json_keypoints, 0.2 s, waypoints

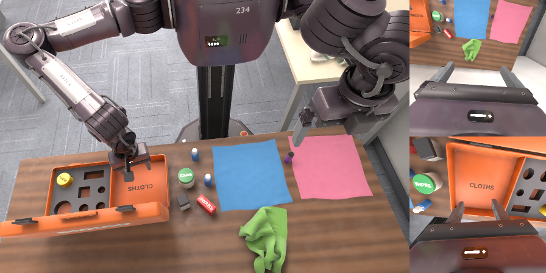R 386 -323 118, 0 -1 -100, 22 -98 0, 64. L 537 117 492, 0 0 -100, 0 100 0, 110. Base. Camera 770 -135 939, -50 5 -86, 12 99 -2
{"right": {"points": [385.9, -322.8, 238.0, 376.6, -282.4, 117.8, 395.1, -364.4, 118.2]}, "left": {"points": [537.3, 116.7, 612.4, 537.3, 181.9, 492.5, 537.2, 51.9, 492.3]}, "base": [0.0, 0.0, 0.000]}

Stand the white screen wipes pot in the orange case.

{"right": {"points": [389.6, -280.4, 238.0, 379.1, -238.5, 118.2, 400.6, -321.4, 117.9]}, "left": {"points": [537.1, 116.7, 612.6, 537.0, 181.9, 492.7, 536.9, 51.9, 492.5]}}
